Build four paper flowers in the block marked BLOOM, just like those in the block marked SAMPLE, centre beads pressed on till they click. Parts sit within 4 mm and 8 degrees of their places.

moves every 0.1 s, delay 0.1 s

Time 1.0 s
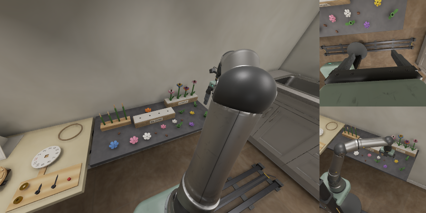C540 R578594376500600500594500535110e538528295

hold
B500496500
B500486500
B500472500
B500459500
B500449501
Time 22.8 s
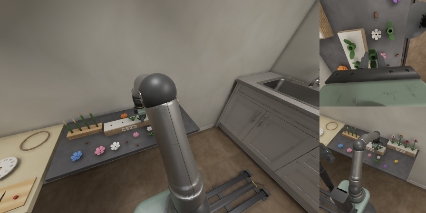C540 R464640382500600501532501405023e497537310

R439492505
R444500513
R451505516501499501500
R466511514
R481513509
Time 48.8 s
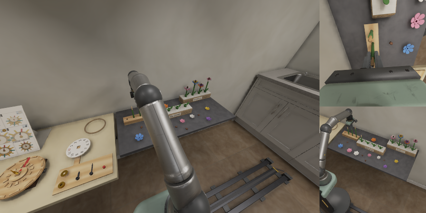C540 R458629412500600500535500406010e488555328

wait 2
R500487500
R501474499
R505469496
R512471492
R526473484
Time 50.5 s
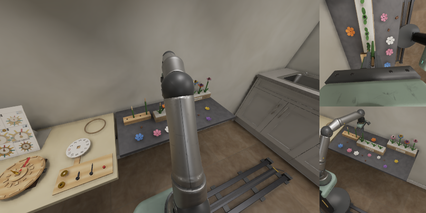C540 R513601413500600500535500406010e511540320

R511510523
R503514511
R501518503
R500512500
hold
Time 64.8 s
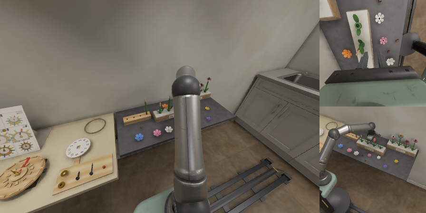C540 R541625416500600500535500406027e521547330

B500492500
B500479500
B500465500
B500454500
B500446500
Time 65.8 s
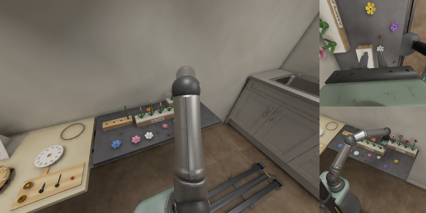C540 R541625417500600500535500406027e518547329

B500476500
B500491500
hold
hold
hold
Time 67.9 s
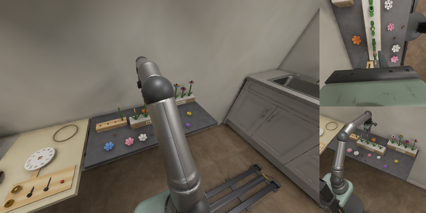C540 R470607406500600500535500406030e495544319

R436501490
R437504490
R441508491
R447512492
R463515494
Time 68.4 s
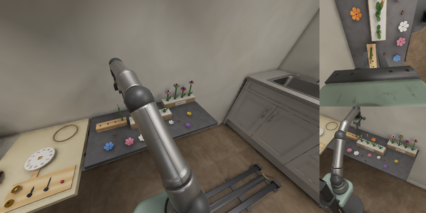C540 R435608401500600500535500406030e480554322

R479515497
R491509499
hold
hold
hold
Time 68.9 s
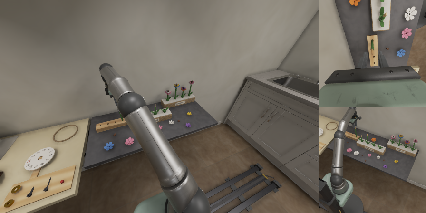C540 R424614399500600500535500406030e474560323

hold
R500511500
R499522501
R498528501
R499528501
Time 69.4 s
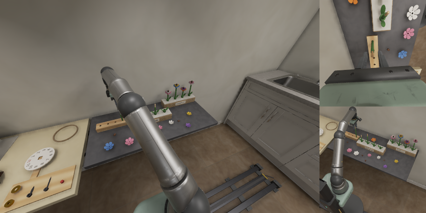C540 R424620399500600500535500406030e473560323

R500523500
R500515500
R500507500
hold
hold
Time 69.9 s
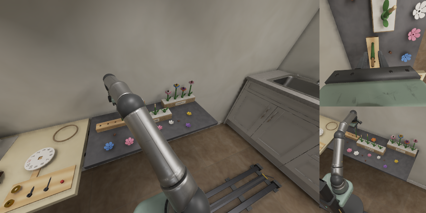C540 R424629399500600500535500406030e472561324

R499500500500500500469
hold
R500500500
hold
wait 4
R499500500
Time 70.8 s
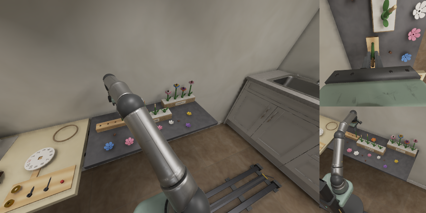C540 R424629399500600500535500406010e472562324

hold
hold
hold
R500487500
R501474499
R505463497500502500500
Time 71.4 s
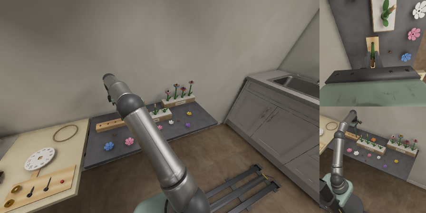C540 R423627399500600500535500406010e473561324

R512458494500504500500
R527458489500505500500
R541463485500507500500
R551471486500508500500
R556479488499509500500
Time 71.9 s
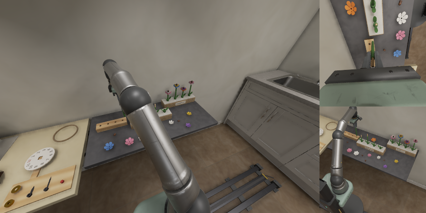C540 R434606395499600501528501404010e481549316

R559485492499510499500
R559488497500510499500
R560492503500511500500
R560495509499511500500
R559499517499510499500
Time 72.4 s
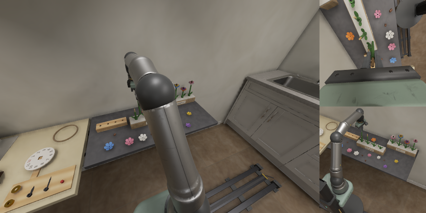C540 R467598392499600500509500400010e497536306

R556502523500510499500
R553504529500510500500
R549505534500509500500
R542507537500507500500
R534509536501506500500
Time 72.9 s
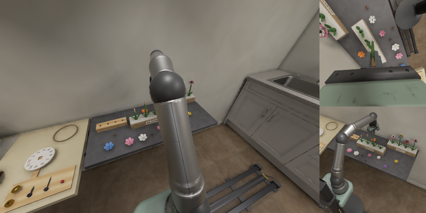C540 R497599405500600499490499401010e504538315

R523511528501504500500
R513513518
R505516508501501499500
R501517502
R499511500500500500500
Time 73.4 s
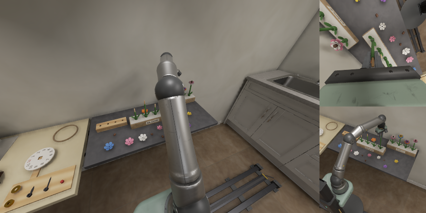C540 R508606418500600500484500401010e506547327

hold
R500500500
hold
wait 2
R500502500
R501505500
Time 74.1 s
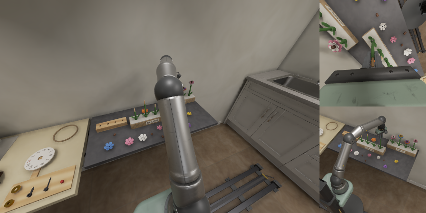C540 R508609418500600500484500401010e506547327

R501506500
R500506500
R500506500
R500506500
R500505500
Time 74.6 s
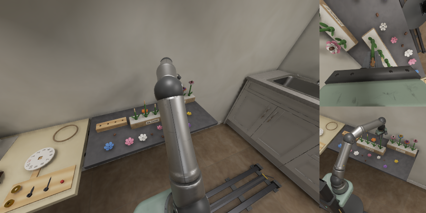C540 R509612418500600500484500401010e506547327

R500505500
R500506500
R500506500
R499506500
R499505500
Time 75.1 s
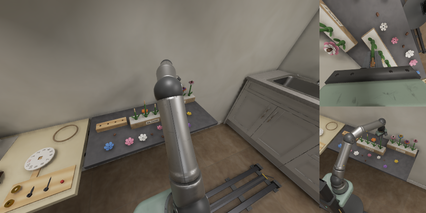C540 R509615418500600500484500401010e506547328

R500505500
R500504500
R500502500
hold
R500500500
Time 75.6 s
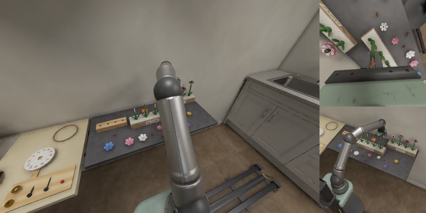C540 R508617418500600500484500401010e505548328

hold
R500502500
R500512500
R500521500
R500521500
R500515500
R500508500
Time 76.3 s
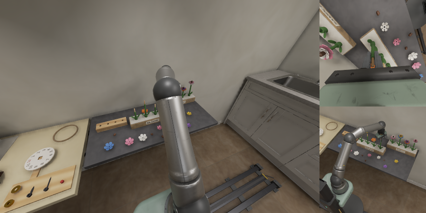C540 R509624418500600500484500401010e505549329

R500503500500500500517
hold
hold
hold
hold
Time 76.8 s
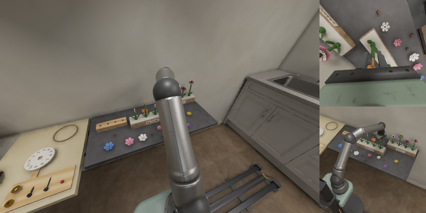C540 R508626418500600500484500401027e504549329

hold
hold
hold
R500486500
R500473500
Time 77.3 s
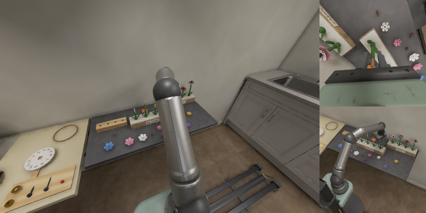C540 R508626418500600500484500401027e504549329

R500465500
R498465501
R489477503500499500500
R479494506500498500512
R467513511499496500500
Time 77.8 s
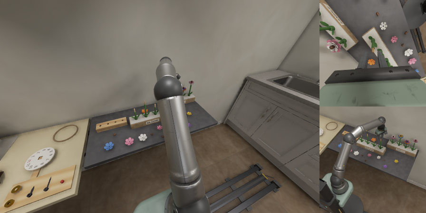C540 R506610419500600501484500401027e505547328

R459527514500495500521
R456537515500494500500
R456540514500493500516
R457543514500492500500
R458544513500492500500
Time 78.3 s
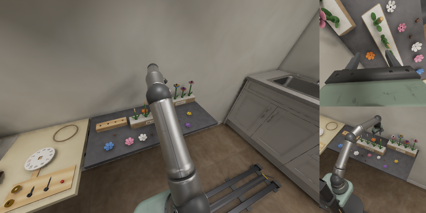C540 R485625426500600499494499400077e496559336

R462543512501494501500
R467540511501495501500
R476531508
R486522505500498500500
R495510502
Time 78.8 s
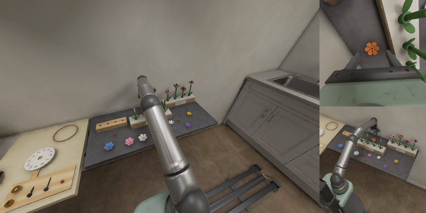C540 R466647432500600500505500400077e488577345

hold
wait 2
R500500500
hold
hold
R500510500
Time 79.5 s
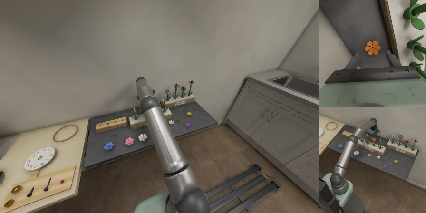C540 R464649432500600500506500400077e487579346

R500521500
R500528500
R500528500
R500523500
R500515500
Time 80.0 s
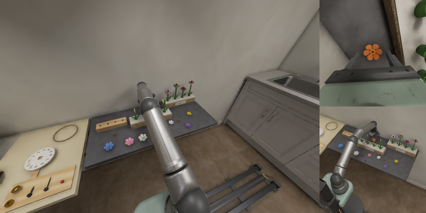C540 R464660432500600500506500400077e486582347

R500506500
R500502500
hold
hold
R500500500500500500478
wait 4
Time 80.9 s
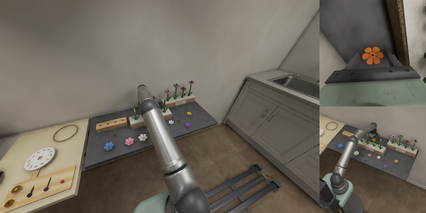C540 R464664432500600500506500400077e486584347

hold
hold
hold
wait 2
R500487500
R500473500
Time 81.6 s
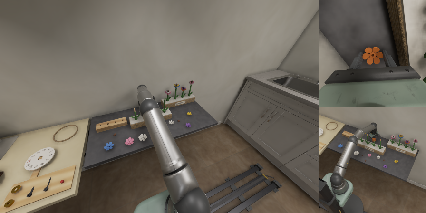C540 R464664432500600500506500400059e486584347

R500458500
R502451499500499500500
R507449495500492500500
R514452491500483500500
R521457486500477500500
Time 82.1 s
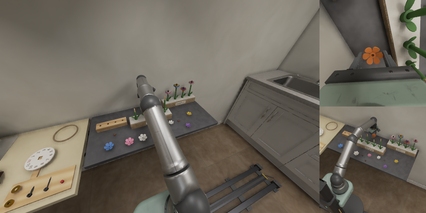C540 R466642431500600500511500401059e489575344

R527462482499473500500
R530467479499471500500
R532471478500471500500
R532474477500474500500
R531479478500479500500
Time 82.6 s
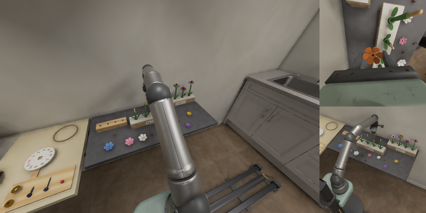C540 R480622421499600500559501419059e498554333

R524489483499485500500
R517497489499491499500
R508502495500496499500
R502501498500499500500
hold
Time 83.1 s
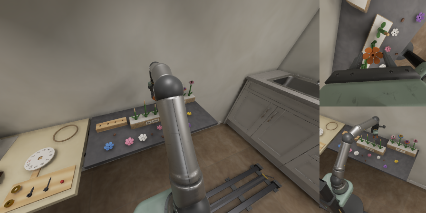C540 R492617413500600500577500436059e505545325

R500500501
hold
hold
hold
R496506496
R493512492
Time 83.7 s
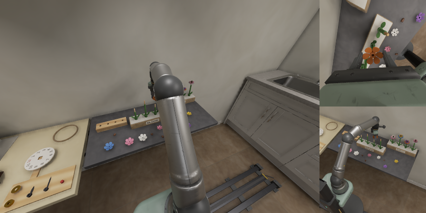C540 R492616413499600500577500436059e505545325

R494512493501499500500
R497510497
R499510499
R499509500
R500505500
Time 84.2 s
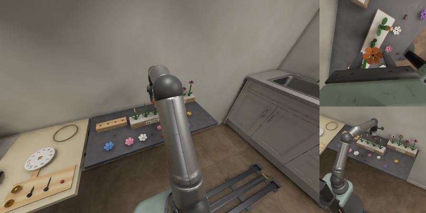C540 R490622411499600501577501437059e504544323

hold
hold
R500509500
R500517500
R500517500
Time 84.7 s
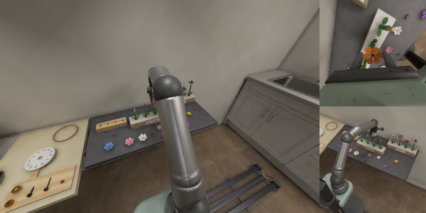C540 R490625411499600501577501437059e504544324

R500512500
hold
R500502500500500500513
hold
hold
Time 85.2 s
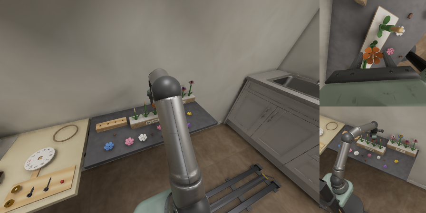C540 R490631411499600501577501437063e503545325

hold
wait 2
R500490500
R499481497
R498481487500499500500
R496487474
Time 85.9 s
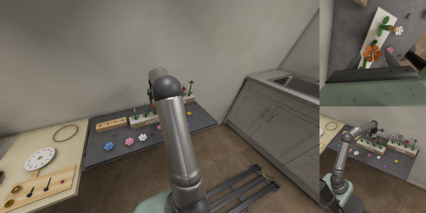C540 R489627410499600501577501437072e504544324

R493493459500497500500
R489499448500496500503
R485505445499495500500
R482509445499495500503
R478513447499495500500
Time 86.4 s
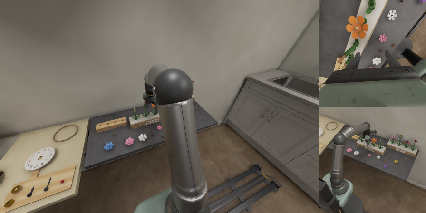C540 R484624388499600501581501442075e506533306

R475515449500494500500
R470519453500494499500
R466522458499495499500
R460525466499495500500
R457527473500495500500
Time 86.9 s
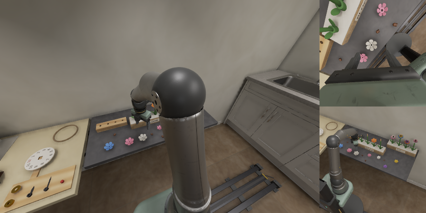C540 R469634361500600500587500450076e506528293

R457527483500496500500
R461526493499497500500
R472520499500498501500
R483514501500498501500
R492507501
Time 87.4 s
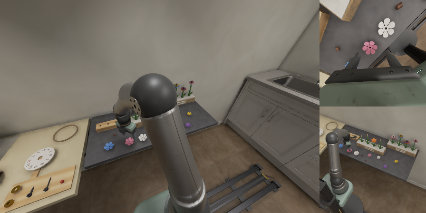C540 R449648353500600500590500456076e494533298

hold
hold
hold
hold
R501510501
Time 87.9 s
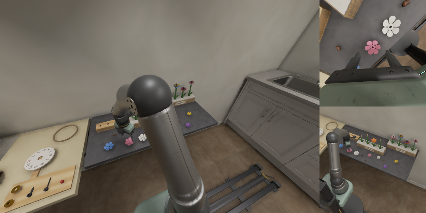C540 R446649353500600500591500457076e492534299

R501522502
R500528502
R500528501
R500522501
R500515500
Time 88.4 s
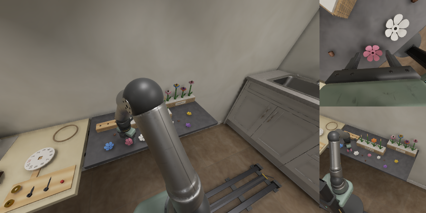C540 R447662354500600500591500457076e488538304

R500507499
R500502500
hold
R500500500500500500479
hold
hold
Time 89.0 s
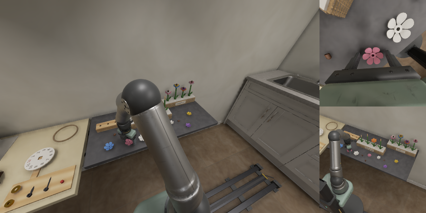C540 R447664354500600500591500457072e486540306

hold
hold
hold
R500489502
R501477505500501500500
R503466514500503500500
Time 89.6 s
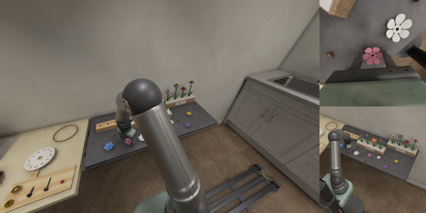C540 R447661354500600500590500457058e487539306

R504460524500505500500
R506457532500506500500
R506457536500506499500
R507459539500507499500
R507461541500508500500
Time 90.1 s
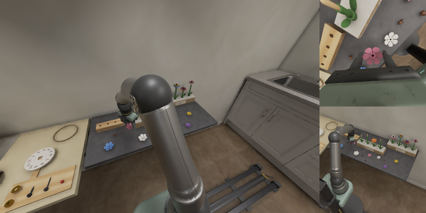C540 R449639370500600500586500448058e493536304

R507463543500507500500
R507465544500506500500
R507470541500506500500
R507475537500505500500
R505485528500503500500
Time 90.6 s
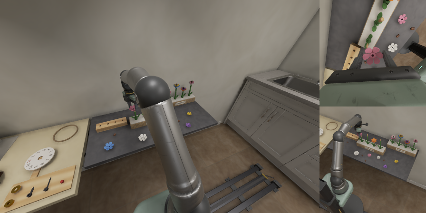C540 R454619393500600499578500438058e493540313

R503494519
R501499509
hold
hold
R500500500
hold
